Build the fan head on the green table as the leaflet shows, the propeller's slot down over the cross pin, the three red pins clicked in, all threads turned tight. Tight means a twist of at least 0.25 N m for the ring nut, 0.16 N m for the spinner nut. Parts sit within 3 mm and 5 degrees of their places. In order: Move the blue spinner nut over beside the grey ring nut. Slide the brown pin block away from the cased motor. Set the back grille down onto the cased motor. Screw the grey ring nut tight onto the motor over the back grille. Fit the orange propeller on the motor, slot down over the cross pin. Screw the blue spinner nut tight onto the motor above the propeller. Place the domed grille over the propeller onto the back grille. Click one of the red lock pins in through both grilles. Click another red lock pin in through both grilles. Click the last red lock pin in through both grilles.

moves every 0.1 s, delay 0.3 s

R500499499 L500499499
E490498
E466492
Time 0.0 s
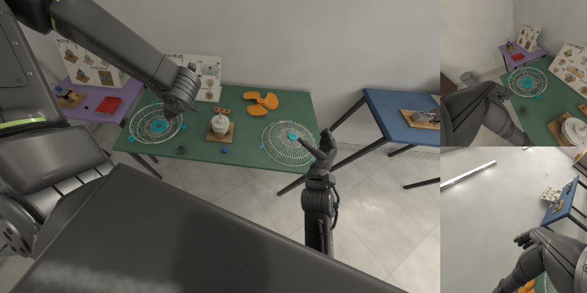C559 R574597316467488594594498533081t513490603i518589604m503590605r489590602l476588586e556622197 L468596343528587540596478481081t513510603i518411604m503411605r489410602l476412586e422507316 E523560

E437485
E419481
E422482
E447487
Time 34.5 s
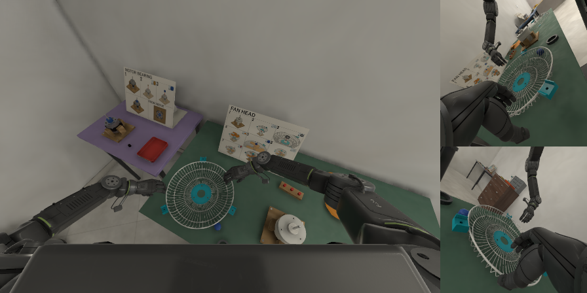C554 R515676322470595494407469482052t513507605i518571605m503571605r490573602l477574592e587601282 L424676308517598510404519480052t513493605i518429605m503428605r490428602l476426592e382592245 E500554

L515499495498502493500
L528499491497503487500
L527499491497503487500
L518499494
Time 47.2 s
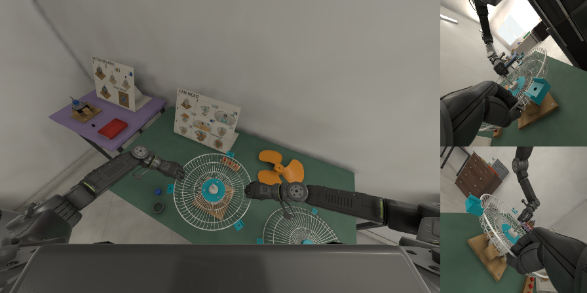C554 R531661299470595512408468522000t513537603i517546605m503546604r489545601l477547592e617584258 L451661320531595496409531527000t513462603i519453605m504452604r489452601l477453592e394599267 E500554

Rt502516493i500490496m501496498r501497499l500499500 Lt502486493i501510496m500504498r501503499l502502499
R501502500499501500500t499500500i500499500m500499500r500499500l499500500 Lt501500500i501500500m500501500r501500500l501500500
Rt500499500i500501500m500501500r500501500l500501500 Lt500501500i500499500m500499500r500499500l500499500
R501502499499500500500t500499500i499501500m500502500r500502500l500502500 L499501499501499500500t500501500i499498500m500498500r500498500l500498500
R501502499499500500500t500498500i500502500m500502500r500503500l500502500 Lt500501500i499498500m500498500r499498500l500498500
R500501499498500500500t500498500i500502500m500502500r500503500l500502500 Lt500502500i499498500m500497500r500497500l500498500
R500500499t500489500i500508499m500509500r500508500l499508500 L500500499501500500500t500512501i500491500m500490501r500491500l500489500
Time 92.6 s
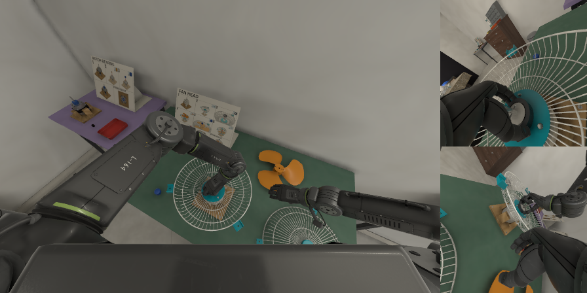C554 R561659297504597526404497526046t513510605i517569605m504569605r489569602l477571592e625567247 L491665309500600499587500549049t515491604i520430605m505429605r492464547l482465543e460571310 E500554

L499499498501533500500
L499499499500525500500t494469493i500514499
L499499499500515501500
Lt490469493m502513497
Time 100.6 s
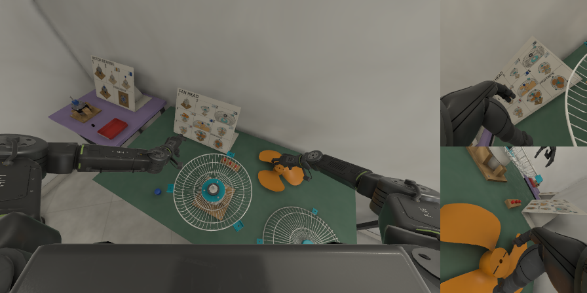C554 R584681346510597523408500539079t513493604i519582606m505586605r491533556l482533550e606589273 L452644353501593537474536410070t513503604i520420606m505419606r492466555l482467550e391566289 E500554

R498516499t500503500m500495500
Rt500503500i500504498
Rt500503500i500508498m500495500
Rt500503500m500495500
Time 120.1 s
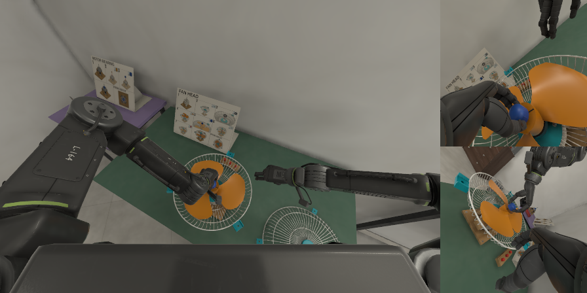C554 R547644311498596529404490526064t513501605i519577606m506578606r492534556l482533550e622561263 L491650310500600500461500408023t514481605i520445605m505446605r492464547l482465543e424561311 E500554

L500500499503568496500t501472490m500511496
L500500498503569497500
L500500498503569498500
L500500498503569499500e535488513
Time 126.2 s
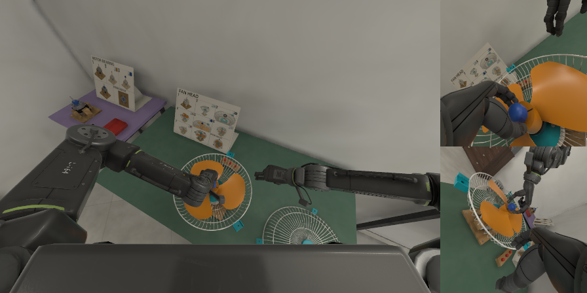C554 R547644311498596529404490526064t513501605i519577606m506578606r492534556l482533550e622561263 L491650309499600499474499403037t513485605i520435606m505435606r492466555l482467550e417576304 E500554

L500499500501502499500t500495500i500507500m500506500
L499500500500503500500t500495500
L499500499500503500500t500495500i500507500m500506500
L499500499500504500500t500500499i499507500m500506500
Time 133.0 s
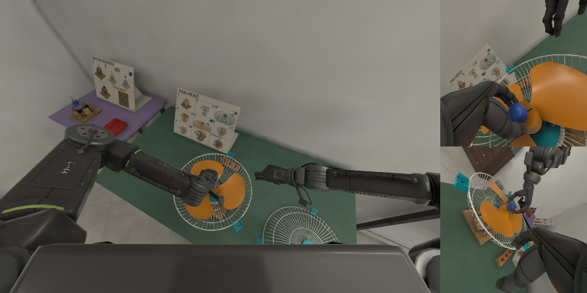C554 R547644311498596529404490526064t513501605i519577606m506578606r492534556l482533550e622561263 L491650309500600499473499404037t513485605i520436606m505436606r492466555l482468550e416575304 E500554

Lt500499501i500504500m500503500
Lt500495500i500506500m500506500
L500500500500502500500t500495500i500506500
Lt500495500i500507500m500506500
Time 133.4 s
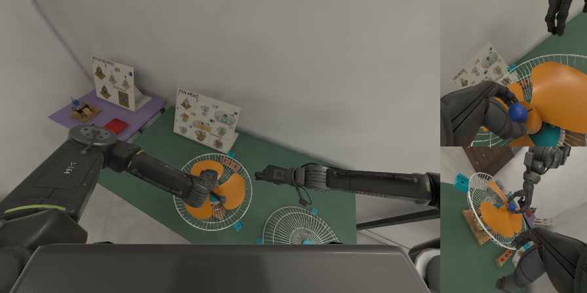C554 R547644311498596529404490526064t513501605i519577606m506578606r492534556l482533550e622561263 L491650309500600500475500403037t512485604i520436606m505436606r492466555l482468550e418576304 E500554

L499500499500503499500t500495500i500502500m500506500
L499499499500504499500t500499499i500503499m500501499
L499499498500506499500t501489498i499507498m500504498r500500499
L499500498500515499500t502480494i498512497m500509496r500500497l500500498
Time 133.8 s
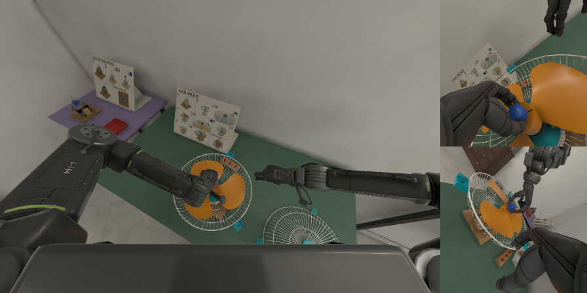C554 R547644311498596529404490526064t513501605i519577606m506578606r492534556l482533550e622561263 L491650309500600500474500404027t513482605i520442606m505442606r492466555l482468550e417576304 E500554

L499499498500526498500t502473491i498515496m500513495
L499499499501542497500i498515495l501500498
L498500499501557496500t502474491i498516495m500513495r500500498l501500498e470473492
L498499499502567496500r500500498
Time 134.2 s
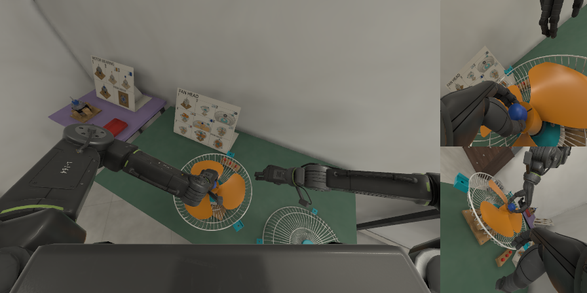C554 R547644311498596529404490526064t513501605i519577606m506578606r492534556l482533550e622561263 L491650309500600500464500407024t513480604i520442606m505443605r492466554l482467549e416575304 E500554

L499499499503572496500r500500498l500500498
L499499499503574496500
L499499499503574497500t504474491r500500498l500500498
L499498500503574498500e558459525
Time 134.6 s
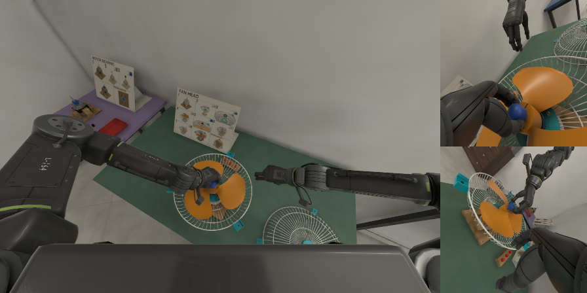C554 R547644311498596529404490526064t513501605i519577606m506578606r492534556l482533550e622561263 L491650309503600500417502445023t511479604i520443606m505443605r492466551l483467547e409566303 E500554

L499498500503575500500e556478519
L498499499503575502500t505472490m499511495r499499498l500499499e548496514
Re500500501 L498499498504575504500e540511509
L498499499503575505500e535523506
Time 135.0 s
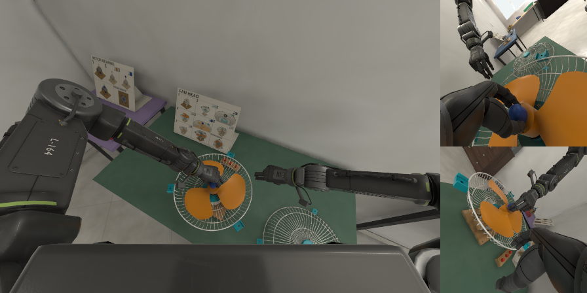C554 R547644311498596529404491526064t513501605i519577606m506578606r492534556l482533550e623561263 L492651309508600500403507523024t512481605i520444605m505445605r492466549l483467545e420551310 E500554

L498500499503575506500e532532503
L498500500503575505500t502472490m501509496r500499499l500499499e536535502
L498500500503574503500
L499499500502574502500
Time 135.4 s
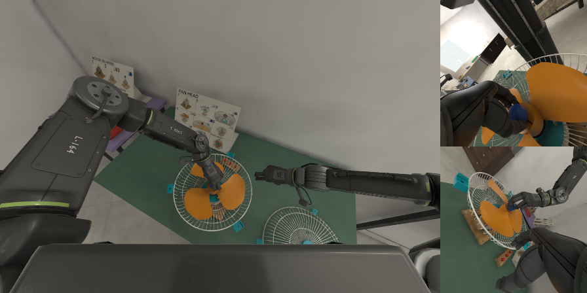C554 R547644310498596529404490526064t513501605i519577606m506578606r492534556l482533550e622561262 L491650308505600499451503587023t514481605i519444606m504445605r491465548l482466544e433551313 E500554

L499499500501574501500e548507499
L499499500500575501500
L499499500500574501500
L499499500501574501500e539487496
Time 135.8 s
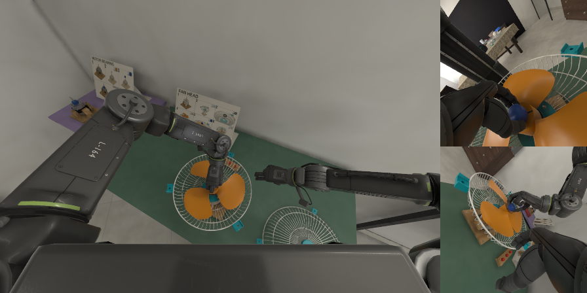C554 R547644311498596529404490526064t513501605i519577606m506578606r492534556l482533550e622561263 L490650309501600500531500595024t512480604i520444606m505444605r491465547l482466543e444559314 E500554

L499499500501572501500
L499499500500554501500
hold
L499499500500513500500
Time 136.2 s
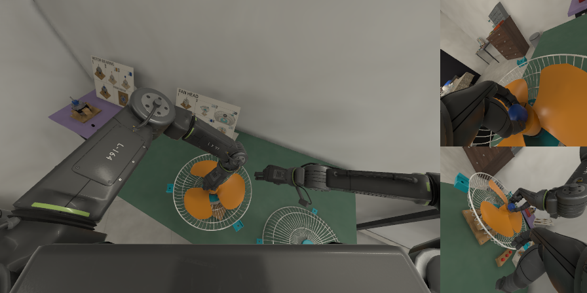C554 R547644311498596529404490526064t513501605i519577606m506578606r492534556l482533550e622561263 L490650309500600500591500542024t512480604i520444606m505444605r491465547l482466543e458557313 E500554

hold
hold
hold
L500499500500498500500t502477493i499511497m499509497
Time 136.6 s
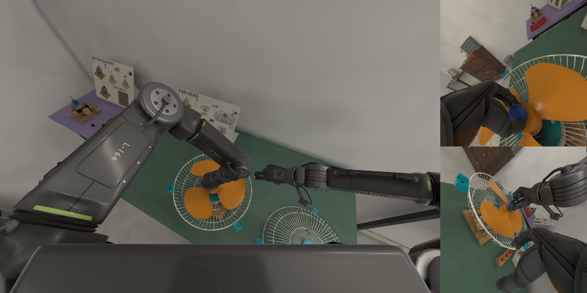C554 R547643311498596529404490526064t513501605i519577606m506578606r492534556l482533550e622560263 L490650309500600500600501506024t512480604i520444606m505444605r491465547l482466543e463554312 E500554

L500499500500494500500t501491498i500504499m500504499
L500499499500484500500t500501500i500499500m500499500
L499499499500473500500t500502500
L499500499500458499500t501502500i499499500m500499500e486508502
L499500499501445499500t501502500i499498500m500498500e476514503
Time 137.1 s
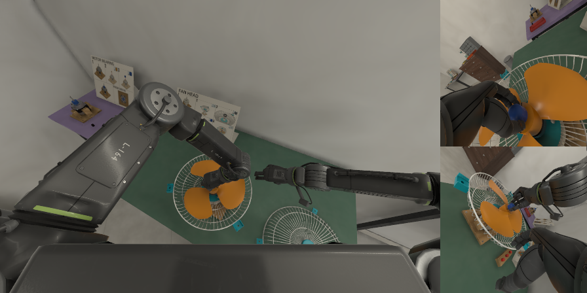C554 R547643311498596529404490526064t513501605i519577606m506578606r492534556l482533550e622560263 L491650309499600500600501507024t512480604i520443606m505444605r491465547l482466543e464554312 E500554

L499500499501437500500t501504500i500494500m500496500r500500501l500500501
L499500499500433500500i500492499m500493499r500500503l500500502
L499499499499432500500t500502500i500495499m500495499r500501503l500501502
L499499499499431499500i500498500m500498500r500501506l501501505e449515499
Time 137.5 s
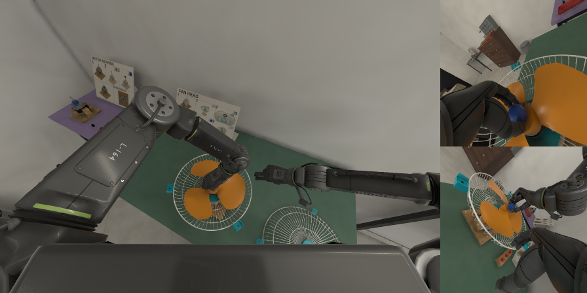C554 R547644311498596529404490526064t513501605i519577606m506578606r492534556l482533550e622561263 L491650309500600500590500544029t512483604i520441606m505441606r491465547l482466543e459557313 E500554

L499499499500431499500i500501500l500501503
L498500499499431498500l500500503
L498499500499431497500r500500502
L498499500498431496500l500500501
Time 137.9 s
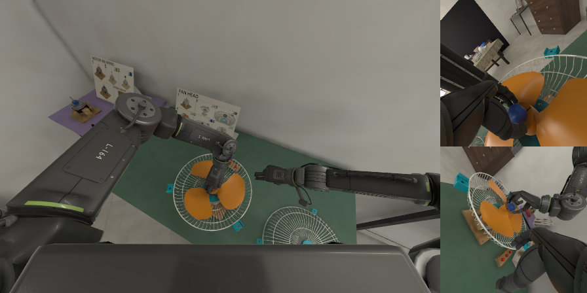C554 R547644311498596529404490526064t513501605i519577606m506578606r492534556l482533550e622561263 L491651309500600500536500593039t512486604i520435605m505435605r492466551l482466545e447561313 E500554

L498499499497431496500l500500501
L499499499497431496500
L499499499497431496500
L499498499497434497500l501500501
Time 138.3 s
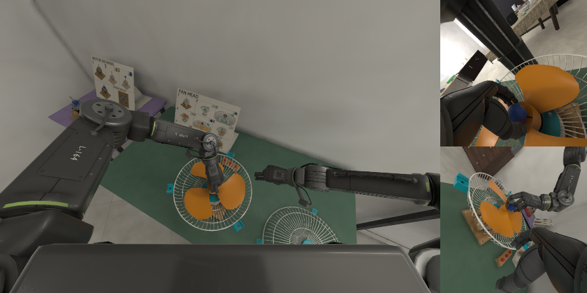C554 R547644311498596529404490526064t513501605i519577606m506578606r492534556l482533550e622561263 L491651309501600500462500593038t512486604i520436605m505436605r492466555l482466548e429563311 E500554

L500497498497444497500
L500497498497456498500
L500497498498465498500l500501500e516474508
L499498499498470499500e511485505
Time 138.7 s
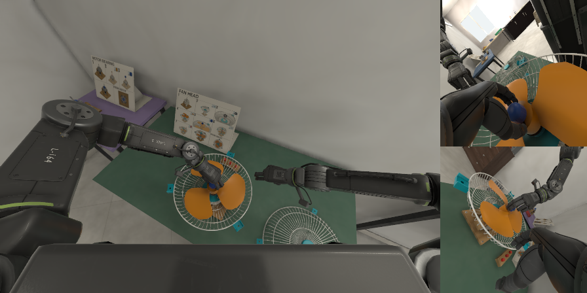C554 R547644311498596529404490526064t513501605i519577606m506578606r492534556l482533550e622561263 L491651309504600500409504542038t512486604i520436605m505436605r492466555l482467549e416559308 E500554

L498500500499469501500e503495502
L497500500499458502500e496508498
L497501499498446503500e486523494
L497501498498438504500t501499500e478546487
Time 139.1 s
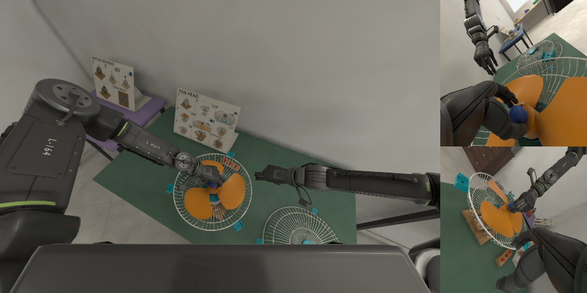C554 R547644311498596529404490526064t513501605i519577606m506578606r492534556l482533550e622561263 L492650309507600499400507498038t512486604i520436605m505436605r492466555l482467550e419550310 E500554

L497501497497434505500e477567480
L495501497498433506500
L495501497498437505500t501498500e509558489
L496500497500455504500e517538495
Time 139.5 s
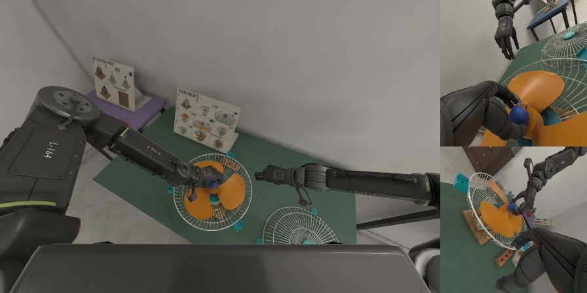C554 R547644311498596529404490526064t513501605i519577606m506578606r492534556l482533550e622561263 L492650310506600500415505448038t512487604i520436605m505436605r492466555l482468550e416556308 E500554

L499499498501474502500e513520499
Lt500501500
Lt500501500
hold
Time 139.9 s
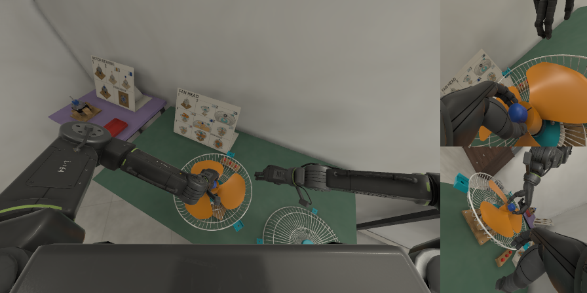C554 R547644311498596529404490526064t513501605i519577606m506578606r492534556l482533550e622561263 L491650309500600499466500406037t513485605i520436605m505436605r492466555l482468550e416574304 E500554

hold
L500500499500501499500t500497500i500503500m500504500
L500500499500502500500t500495500i500505500m500505500
L499500499500503500500m500505500
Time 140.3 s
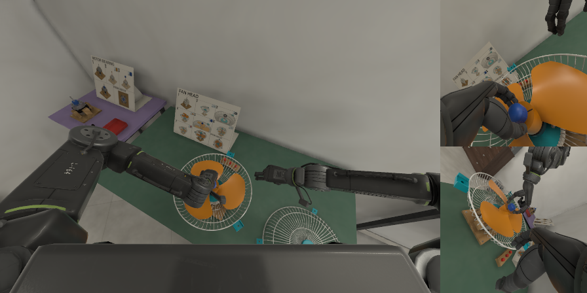C554 R547644311498596529404490526064t513501605i519577606m506578606r492534556l482533550e622561263 L491650309499600500475500403037t513486605i520436605m505436605r492466555l482468550e417576304 E500554

L499499499500503500500t500495500i500504500m500505500
L499499499500504499500t500496500i500504500m500505500
L499499499500507499500t500501500i500502500m500501500
L499500499500516499500t500491498i500504499m500505498
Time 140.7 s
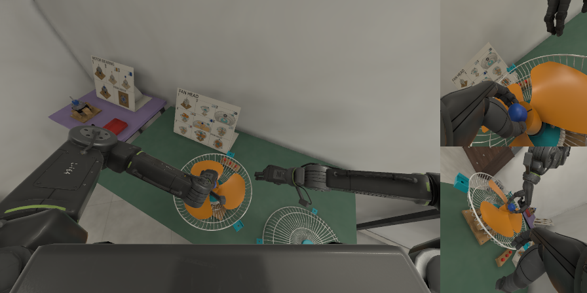C554 R547644311498596529404490526064t513501605i519577606m506578606r492534556l482533550e622561263 L491650309500600500474500404029t513482605i520440605m505440605r492466555l482468550e417576304 E500554

L499500499500527498500t501480494i499508498m500509496r500500497l501499498e485480500
L499500499500543497500t502473490i499512496m500512494e475476495
L498499498501558496500t502474491m500512495e471471493
L499499499502568496500t503474491i499513496m499513495r500500498l500500498
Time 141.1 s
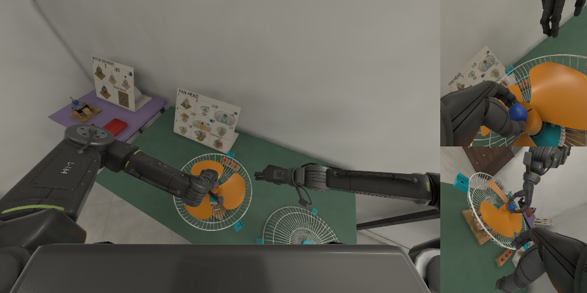C554 R547644311498596529404490526064t513501605i519577606m506578606r492534556l482533550e622561263 L491650309500600500466500406027t513481605i520441605m505442606r492466555l482468550e416575304 E500554

L499499499503573495500r500500498
L500498499503574496500r500500498l500500498
L500498499503574497500r500500498l500500498
L500498500504574499500e557460524
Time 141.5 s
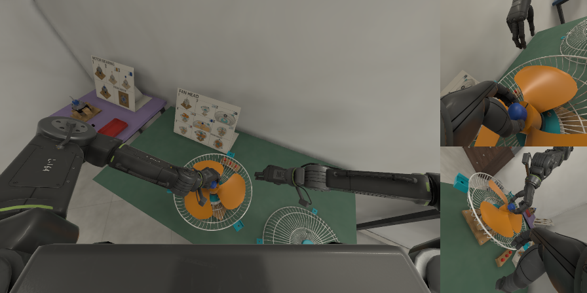C554 R547644311498596529404490526064t513501605i519577606m506578606r492534556l482533550e623561263 L491651309503600500422502438024t512479604i520442605m505443605r492466552l482467547e409566303 E500554

L500498499504575500500r500500498l500499498e553478518
L499499499503575502500e546497513
Re500499501 L498499498503575505500m501509496r500499498e539513509
L499499498503575506500e535526506
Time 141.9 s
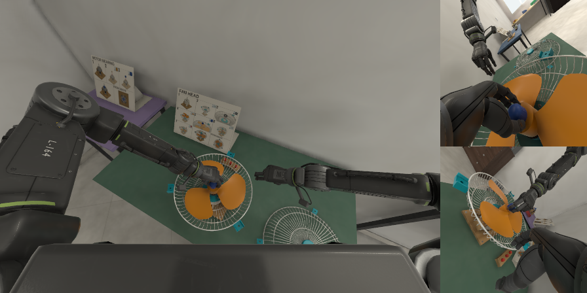C554 R547644311498596529404491526064t513501605i519577606m506578606r492534556l482533550e623561263 L492651309507600500401507515023t513480604i521444605m504445605r492466550l482467545e421551310 E500554

L499499499503575506500e532534503
L498500500503575505500e535533501
L498499500502574503500
L499499500502574502500t501472490m500511495r500499499l500499499
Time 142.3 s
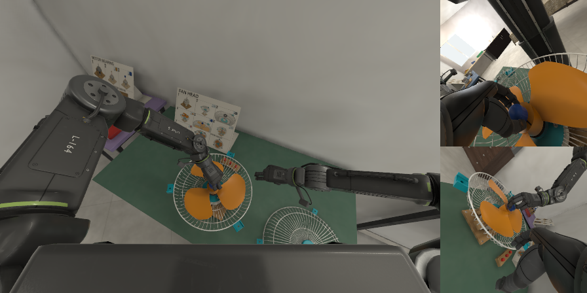C554 R547644310498596529404490526064t513501605i519577606m506578606r492534556l482533550e622561262 L491650308505600499444504583023t515481604i521444605m505445605r492465548l482466544e433552313 E500554

L499499500501574501500
L499499500501575501500
L499499500500575501500
L499499500500575501500
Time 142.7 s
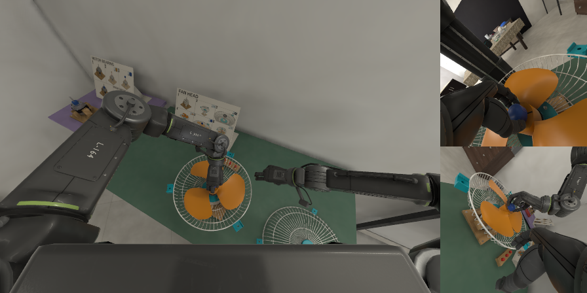C554 R547644311498596529404490526064t513501605i519577606m506578606r492534556l482533550e622561263 L491651309501600500523500597023t513480604i521444605m505444605r492465548l482465543e445560314 E500554

L499499500500571501500
L499499499500552501500
hold
L499499499500512500500
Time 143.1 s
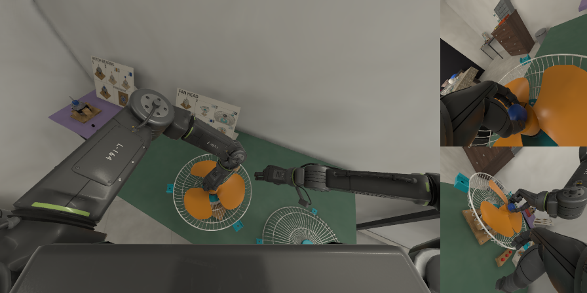C554 R546644311498596529404490526064t513501605i519577606m506578606r492534556l482533550e622561263 L490651309500600500587500549023t512480604i521444605m505444605r492464547l482465543e458558313 E500554

hold
hold
hold
L499499499500498500500t503479494i498508498m500509497
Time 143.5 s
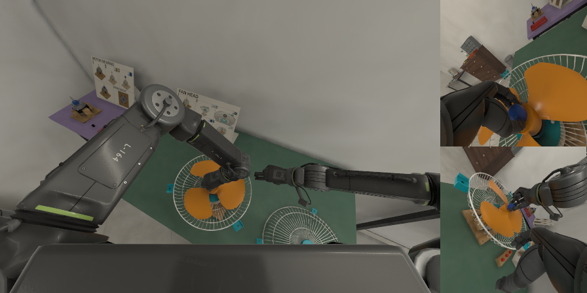C554 R546644311498596529404490526064t513501605i519577606m506578606r492534556l482533550e622561263 L490651309499600500600501506023t512480604i521444605m505444605r492464547l482465543e464555312 E500554

L499499499500494500500t501493498i499503499m500503499
L499499499500485500500t500501500i500499500m500499500
L499499499501473499500t500501500i500499500m500499500
L499499499501458499500t500502500i500498500m500498500
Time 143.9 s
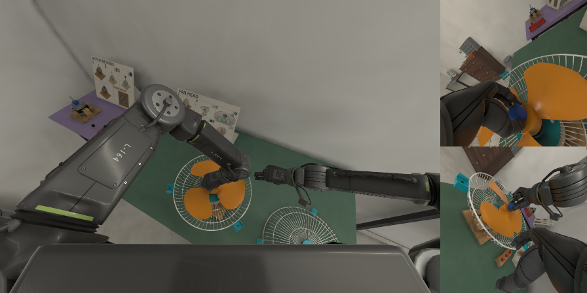C554 R547644311498596529404490526064t513501605i519577606m506578606r492534556l482533550e622561263 L491651309499600499600501506024t512480604i521444605m504444605r492464547l482465543e464555312 E500554

L499499499500445499500t501502500i500498500m500498500
L499500499500437500500t501505500i500495500m500494500r500501501l500501501
L499500499500434500500r500502503
L499500499500432500500t500502500i499496500m501496500r500501505l500502504
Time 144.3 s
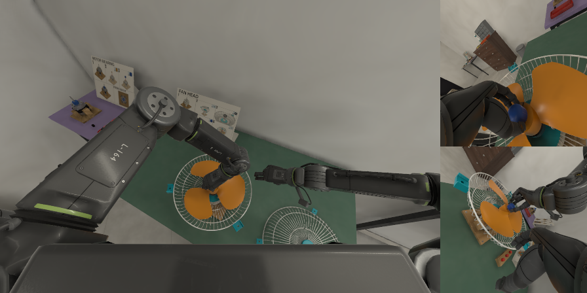C554 R547644311498596529404490526064t513501605i519577606m506578606r492534556l482533550e622561263 L491651309500600500593500537029t512483604i521441605m504441605r492464547l482465543e461556312 E500554

L499500499499431500500r500501504l500501503e451514499
L499499499499431499500l501501505
L498499499499431498500r500500502
L498499500499431497500r500500502l501501503
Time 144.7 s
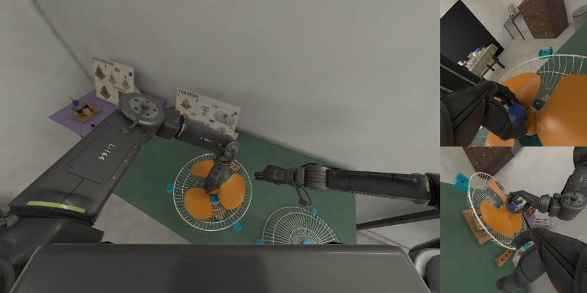C554 R547644311498596529404490526064t513501605i519577606m506578606r492534556l482533550e622561263 L491651309500600501545500589038t512486604i521437605m505436605r492466550l481466545e451561313 E500554

L498499500498431496500
L498499499497431496500r500500502l500500501
L499499499497431496500
L499499499497431497500r500500502
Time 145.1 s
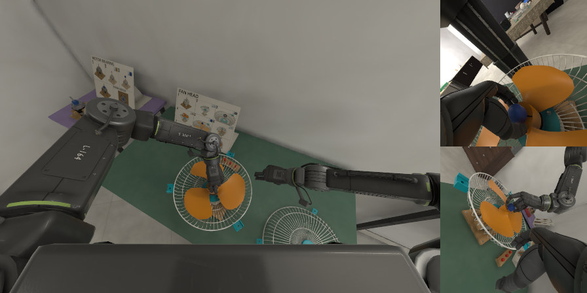C554 R547644311498596529404490526064t513501605i519577606m506578606r492534556l482533550e622561263 L491651309501600500471500596038t512486604i520436605m505436605r492466553l482467549e433563312 E500554

L500498499497433497500
L500498498497444497500
L500497498498456497500
L500497498498465498500e515474508
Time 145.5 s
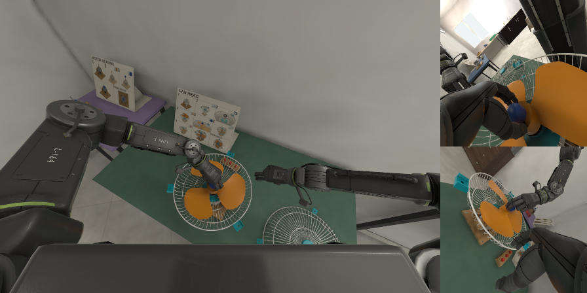C554 R547644311498596529404490526064t513501605i519577606m506578606r492534556l482533550e622561263 L491651309503600500413503550037t512486604i520436605m505436605r492466555l482467550e418561308 E500554

L499498500499469499500e510486505
L498500500499467501500e504496502
L497501500498457502500e496509498
L497501499498445503500e485526493
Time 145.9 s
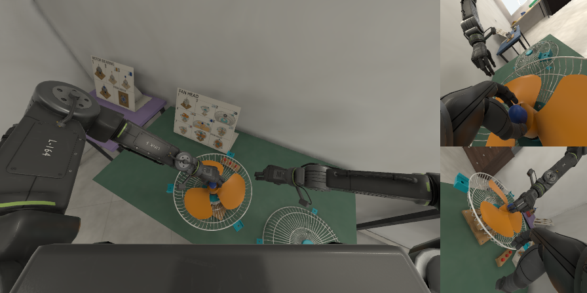C554 R547644311498596529404490526064t513501605i519577606m506578606r492534556l482533550e622561263 L492650309507600499400507502037t512486604i520436605m505436605r492466556l482467550e418551309 E500554

L497501498497437504500e477548486
L497501497497434505500t501499500e477568479
L495501497498433506500t501498500
L495500497499438505500e511557489
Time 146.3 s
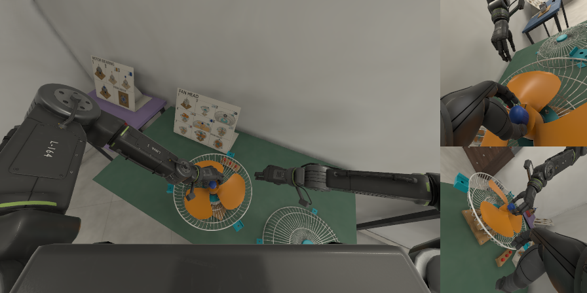C554 R547644311498596529404490526064t513501605i519577606m506578606r492534556l482533550e622561263 L492650310507600500411506454038t512487604i520436605m505436605r492466556l482467550e418553309 E500554

L496500497500456504500e517536496
Le513517500
L500499499
hold
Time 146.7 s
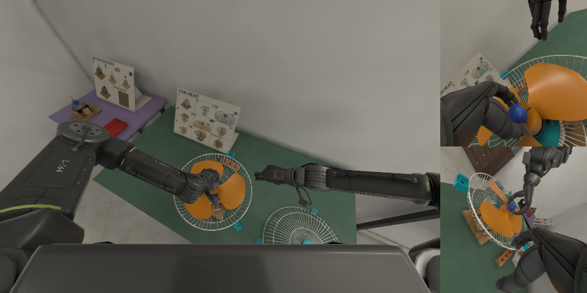C554 R547644311498596529404490526064t513501605i519577606m506578606r492534556l482533550e622561263 L491651309501600500462500408037t513485604i520436605m505436605r492466556l482467550e414572304 E500554

hold
hold
L500499500500501499500t500496500i500503500m500504500
L500499500500502499500t500495500i500504500m500505500
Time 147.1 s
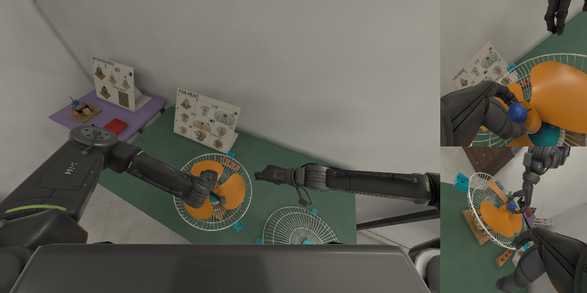C554 R547644311498596529404490526064t513501605i519577606m506578606r492534556l482533550e622561263 L491651309499600500475500403037t513485604i520436605m505436605r492466556l482467550e417577304 E500554

L499500500500503500500i500504500m500505500
L499500499500503500500t500496500i500504500m500505500
L499500499500504500500t500501500i500504501m500505500
L499499499500506499500m500501500
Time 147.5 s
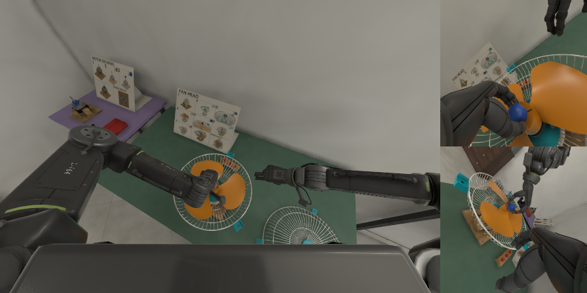C554 R547644311498596529404490526064t513501605i519577606m506578606r492534556l482533550e622561263 L491651309500600500474500403030t513482605i520439605m505439605r492466556l482467550e417576304 E500554

L499500499500515499500t500494499i499501500m500503499
L499500498500527498500t501483496i499506498m500507497r500500498l500500498
L499500498501544497500t502475492i498510496m499511495e474478494
L498499498501558496500t501481495i499508498m500509497r500500497l501500498e471472493
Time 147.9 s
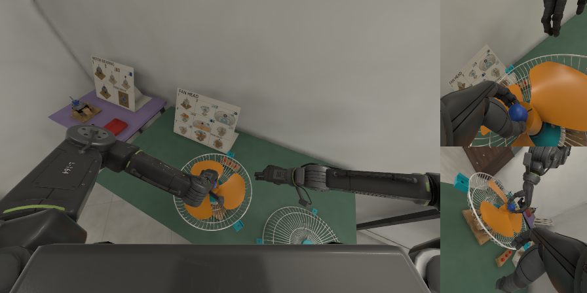C554 R547644311498596529404490526064t513501605i519577606m506578606r492534556l482533550e622561263 L491651309500600500469500405028t513483605i520442606m505442606r492466556l482467550e416576304 E500554

L498499499502568496500t501480494i499508498m500511496l501500498
L499499499502573495500t501478493i499510498m500512496r500500498
L499498499503574496500t501476492i499512497m500513495r500500498l500500498
L499498500503575497500i499511497r500500498l500500498
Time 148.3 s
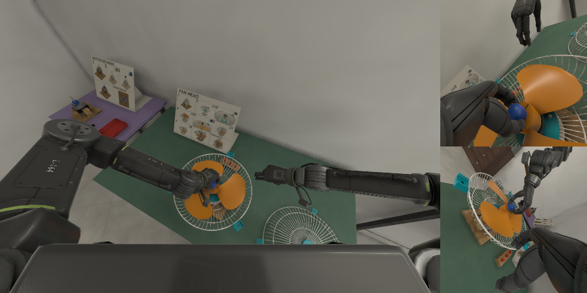C554 R547644311498596529404490526064t513501605i519577606m506578606r492534556l482533550e622561263 L491651309502600500428501430024t514479604i520442605m505442605r492466553l482467548e410570303 E500554

L499498500504575498500t502475491m500513495r500500498e559461525
L499498500503575500500i499509497r500500498l500500498e556478519
L499498499503575502500e546497513
Re500500501 L499499499503575505500m499511495r499499498l500499499e539513509
